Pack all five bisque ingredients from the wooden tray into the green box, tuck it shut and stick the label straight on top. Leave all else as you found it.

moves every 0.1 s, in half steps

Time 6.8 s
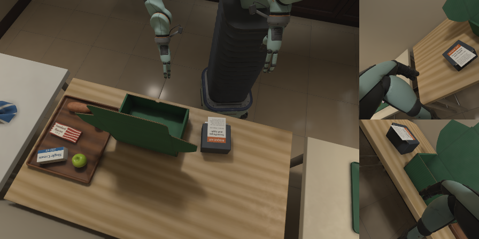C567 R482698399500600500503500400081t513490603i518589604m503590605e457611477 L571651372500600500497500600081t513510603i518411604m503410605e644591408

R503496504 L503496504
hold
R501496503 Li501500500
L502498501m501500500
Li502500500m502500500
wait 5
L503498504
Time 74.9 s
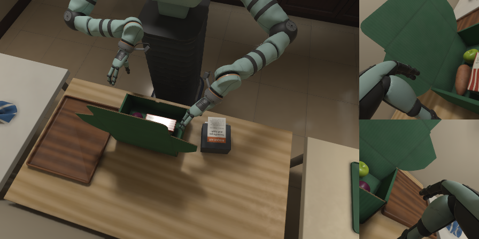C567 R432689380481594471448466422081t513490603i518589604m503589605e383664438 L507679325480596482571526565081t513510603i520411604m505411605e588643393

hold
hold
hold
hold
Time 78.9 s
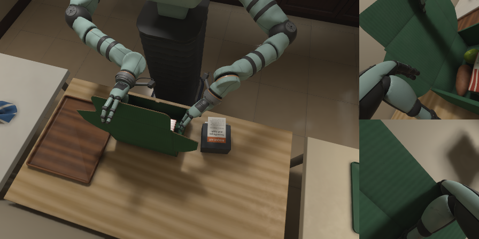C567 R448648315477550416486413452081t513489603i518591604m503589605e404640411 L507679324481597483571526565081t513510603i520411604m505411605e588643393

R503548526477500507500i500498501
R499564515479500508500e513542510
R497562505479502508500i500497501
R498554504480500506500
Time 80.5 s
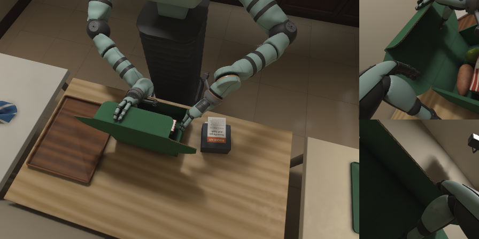C567 R449665318473515405496401486081t513489603i518590604m503589605e414656415 L508679323480596482569527567081t513509604i520417605m505414605e588644394

R493480519528500491500i500499500e453478500 L523494484499476515500i500505500m500506500
R492478523531500490500e453474500 L528496482499474517500i500504500m500505500
R490476522533500491500 L529494481499474517500t500501499m500503500
R484476519533500491500 L528494482499472517500t500503498i500502500
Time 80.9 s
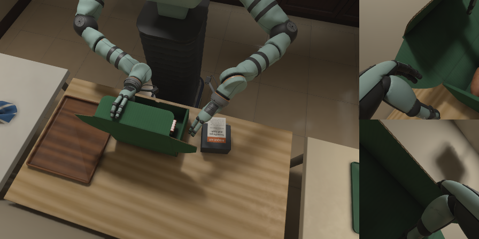C567 R447662323475539411489408463081t513489603i518588604m503589605e403651416 L513679318471593477551535578063t513498605i520423606m505422605e591647397

R480478519533500491500 L527494480499472517500t500502500m500501500
R475480519531500490500 L524496478499474517500t500492501i500504500m500504500
R474478518532500489500i500500499e467474504 L522496477499474515500t500498500i501500500m500501500
R467476518530502488500i500499500e466472506 L519496474499472515500t500494500i500502500m500503500
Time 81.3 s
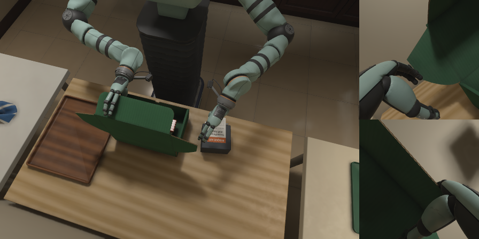C567 R442659327479562424483421441081t513489603i518588604m503589605e394647418 L519678313465589471529540587058t513496605i520426606m505425605e591653401

R445476518517508482500i500500501e461486517 L515494472499472517500t500502499i500498500m500498500
R421476513503514475500t500503501i500494502m500497500e457498526 L511494472499472517500
R408472507498518472500t500508501i500490501m500491500e458500529 L509496471499472517500m500498500
R406466502496520471500t500511501i500493501m500488500e464496525 L510496469499474515500
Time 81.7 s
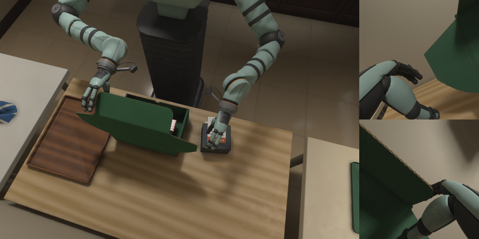C567 R427654329484570431465430438079t513492604i518582605m503586605e385645423 L522677305460584462504543590061t513498604i520424606m505424605e586661401

R407466496494520471500t500506500i500496500m500495500e469492523 L508496469499474515500
R408468494494520471500t500504500i500497500m500495500e473492520 L508496469499472517500
R406480498493520472500t500503500m500498500e474496523 L506496469499472517500
R407500500493520472500t500517501i500490501m500493500e475504524 L504496469499472517500
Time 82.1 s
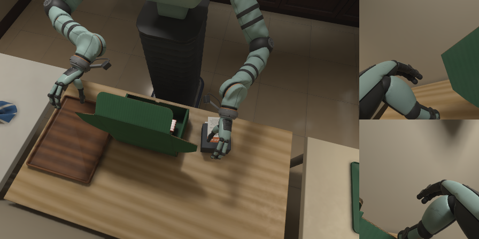C567 R409648328489571430443438446066t513500604i518578605m503578605e377643428 L524677298458579455483542589062t513498604i520424606m505424605e577667400

R420530504494520471500t500505500i500497500m500498500e484516524 L502494468499472517500
R433558506493520472500t500498500i500501500m501500500 L499494469499474515500
R445572499495520473500m500502500 L499494469499474515500
R459582487495520473500 L497496468499472517500
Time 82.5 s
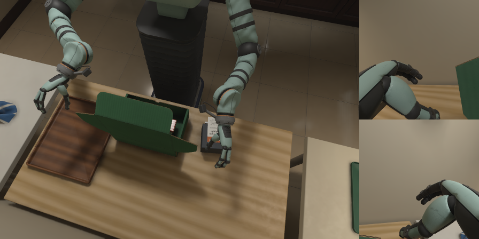C567 R391660327495569428422453460059t513504605i518575606m504576605e376649433 L525676289458573446457537582062t513498604i520424606m505424605e566671398

R473580478495518473500e529532490 L492496470499472517500
R486570473496516476500e534522479 L486496473499474515500
R504546473496514480500e540516472 L484494483498478513500
R519524478495510487500e537510473 L483494494498484508500
